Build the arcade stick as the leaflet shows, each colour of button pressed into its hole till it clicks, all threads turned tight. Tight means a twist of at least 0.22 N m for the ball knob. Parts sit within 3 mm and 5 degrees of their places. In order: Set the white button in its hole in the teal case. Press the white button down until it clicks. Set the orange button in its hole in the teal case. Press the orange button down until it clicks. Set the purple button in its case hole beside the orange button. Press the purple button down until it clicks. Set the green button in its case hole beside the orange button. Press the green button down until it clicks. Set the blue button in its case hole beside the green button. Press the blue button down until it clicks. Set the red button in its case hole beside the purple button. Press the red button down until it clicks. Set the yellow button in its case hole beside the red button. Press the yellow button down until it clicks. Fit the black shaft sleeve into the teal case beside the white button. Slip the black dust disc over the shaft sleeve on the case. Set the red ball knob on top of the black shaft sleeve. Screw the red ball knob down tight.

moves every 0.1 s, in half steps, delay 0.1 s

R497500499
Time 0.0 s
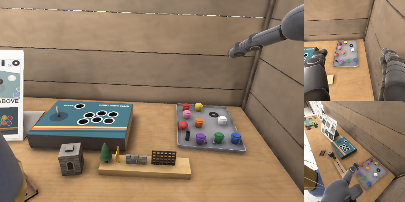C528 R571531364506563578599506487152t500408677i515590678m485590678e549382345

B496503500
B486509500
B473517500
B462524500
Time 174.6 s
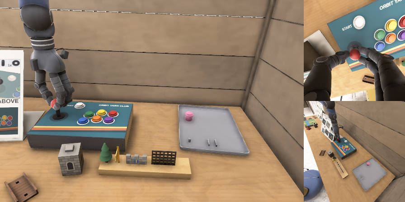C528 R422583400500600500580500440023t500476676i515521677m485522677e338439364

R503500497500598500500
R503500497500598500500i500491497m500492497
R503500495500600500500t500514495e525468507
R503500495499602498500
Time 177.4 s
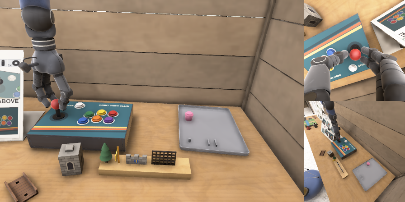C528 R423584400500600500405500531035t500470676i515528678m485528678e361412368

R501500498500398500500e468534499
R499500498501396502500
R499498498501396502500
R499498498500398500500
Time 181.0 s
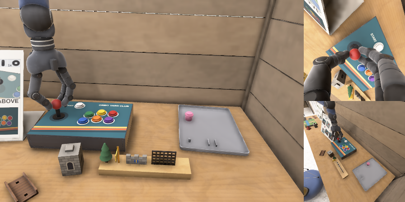C528 R422584400500600500576500566022t500476676i515521677m485521677e331453362

R500498500500598500500t500516494m500487496e514466506
R499498498500598500500i500489496m500488496
R501498498500598500500t500516494
R501498498500598500500i500489497e516468506
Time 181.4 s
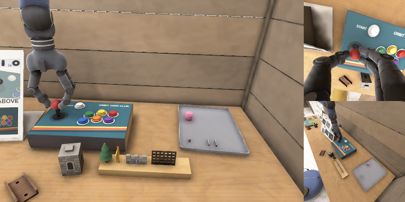C528 R422584400500600500600500499023t500476676i515521677m485521677e334446363

R501498498500598500500t500515494
R501500498500598500500i500490497e519466507
R501500498499598498500m500489496
R501500498500598500500
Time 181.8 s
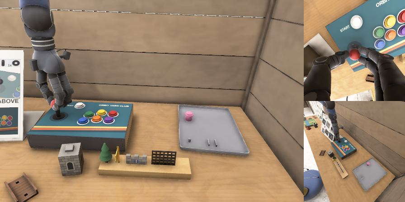C528 R422584400500600500574500433023t500475676i515521677m485521677e338439364

R501500498500598500500e525466507
R501500498500600500500
R501500498500600500500
R501500498500602500500e527466507
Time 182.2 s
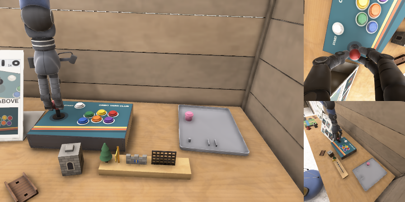C528 R422584400500600500511500401023t500476676i515521677m485521677e343432365

R503500497500602500500
R503500495498602501500
R503500495498602501500e531466508
R501500496500604500500
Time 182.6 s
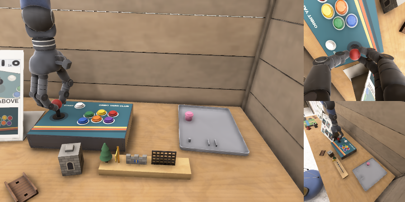C528 R423584400500600500440500420023t500476676i515521677m485521677e349424367

R503500495499604498500e533466505
R500500494499602498500
R500500494500602500500
R500500494500604500500t500516494i500489496m500487496e540468507
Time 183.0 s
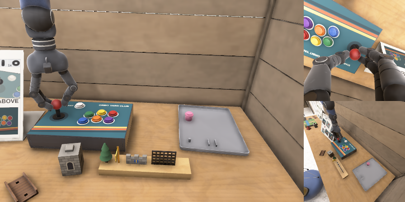C528 R423584400500600500401500483023t500476676i515521677m485521677e356417368

R500500494500604500500
R500500494500602500500
R500500494500602500500e541470505
R500500494498594501500t500508497i500494498m500493498
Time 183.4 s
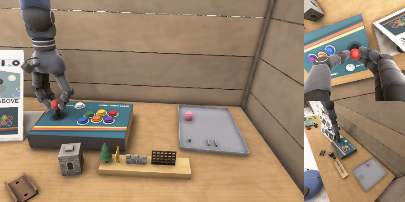C528 R423584400500600500417499556022t500476675i515521677m485522678e365409369

R501500496498578501500t500499500i500499500m500499500
R499500496499552498500t500498500i500501500m500501500
R499500496499524498500t500497500i500502500m500502500
Rt500497500i500503500m500503500
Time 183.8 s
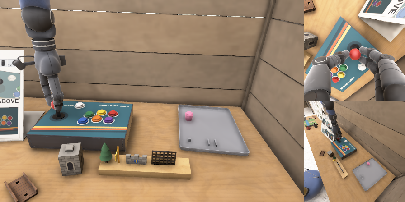C528 R423584400500600500445500584027t500474676i515523678m485524678e369406369

R501502498
Rt500499500i500502500m500502500
Rt500501500
R499500498500494500500t500501500i500501500
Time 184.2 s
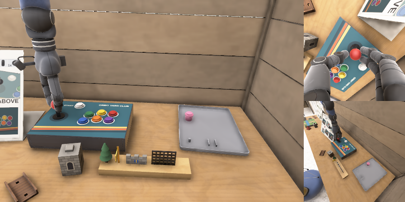C528 R423584400500600500445500584031t500472676i515526678m485526678e369406369

R499498498500458500500
R499498498502420499500e475522499
R499500498502400501500t500499500i500501500m500501500
R501500498500398500500t500498501i500502500
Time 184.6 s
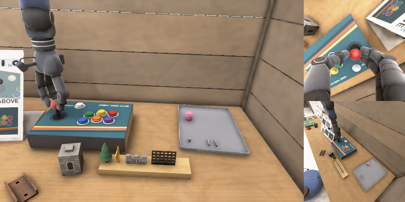C528 R423584400500600500413500549031t500473676i515527678m485527678e364410369

R501500498500398500500m500502500
R499500498500398500500t500498501m500501500
R499500498500396500500
R500500500500396500500
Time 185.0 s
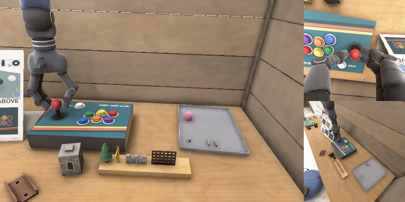C528 R423584400500600499403500475035t500471677i515528678m485528678e355418367

R500500500501398502500e473536499
R499500498502398501500
R499500498502398501500e474532497
R498498499500396500500
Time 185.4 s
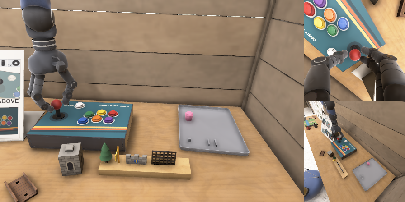C528 R423584400500600500446500416035t500470677i515528678m485528678e348425366

R499500498500398500500
R498500499500398500500e476536496
R498500499502398501500
R499498498502398501500
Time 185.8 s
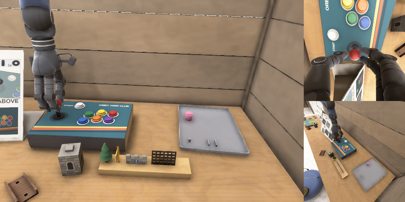C528 R422584401500600500519500402035t500470677i515528678m485528678e342432365

R501500496500400500500
R497500497500402500500e480534495
R499500496500402500500
R501500496501402502500
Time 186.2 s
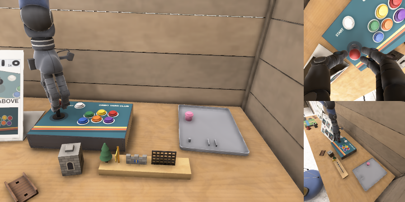C528 R422584400501600500580499440035t500470677i515528678m485528678e337440364

R499500496501402502500e489532499
R499500496502402499500
R499500496502402499500
R501500496500402500500e494532500
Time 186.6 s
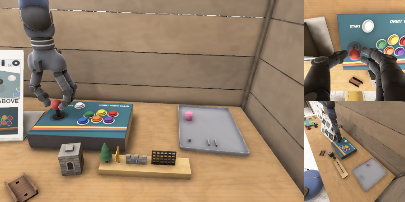C528 R422584400501600500600499507035t500470677i515528678m485528678e333447362

R501500498500402500500
R501500498500402500500
R499500496500402500500e493530498
R501500496501402502500
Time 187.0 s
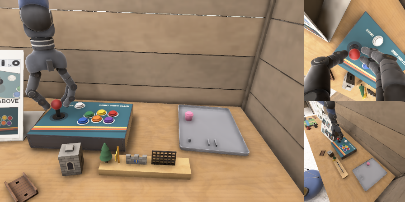C528 R422584400501600500569500572035t500470677i515528678m485528678e331454361

R501500496501404502500t500503500i500498500m500498500
R501500498500414500500t500505500i500496500m500495500
R501500498500430500500t500505500
R501500498500456500500t500501500i500496500m500495500e498508501
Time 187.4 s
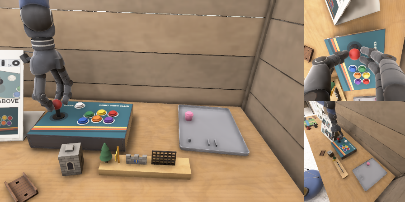C528 R422584400500600500514500599029t500473677i515525678m485525678e329460361

Ri500496500m500496500
Rt500504499i500499500m500498500
R499500496500504500500t500512496i500495498m500494498
R499500496500532500500t500516494i500492497m500491496
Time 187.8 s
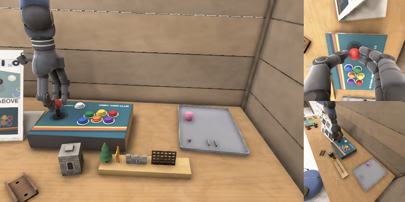C528 R422584400500600500507500600025t500474677i515523678m485522678e329459361

R499500498500570500500t500513496i500493498m500492497
R499498498500594500500t500513496i500492498m500491497e510472506
R499498498500598500500t500515495i500491497m500489497
R499498498500598500500t500517494i500489497m500488496e514468506
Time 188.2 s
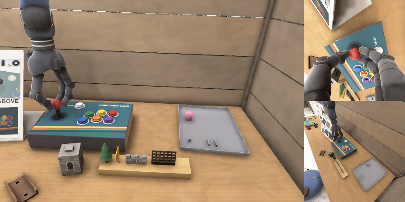C528 R422584400500600499562501578023t500476676i515522677m485522678e331455362

R500498500500598500500i500490497
R500498500502598499500t500516494m500489496
R500500500500598500500i500491497e510470506
R499500498500598500500t500515495m500490497
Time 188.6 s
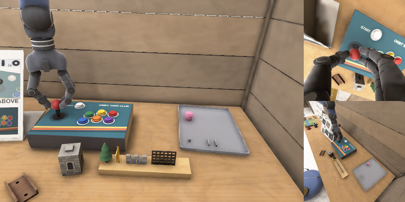C528 R422584400500600500599500517023t500476676i515522677m485521678e333448363

R502500499500598500500t500514495e514466506
R501498498500598500500i500492498
R501500498500600500500e523466508
R501500498499598498500
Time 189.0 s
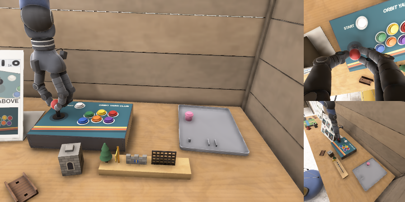C528 R422584400500600500585500447023t500476676i515522677m485521678e337441364

R501500498499598498500
R501500498500598500500e523468508
R503500497500598500500
R503500497500600500500t500513496i500493498m500491497
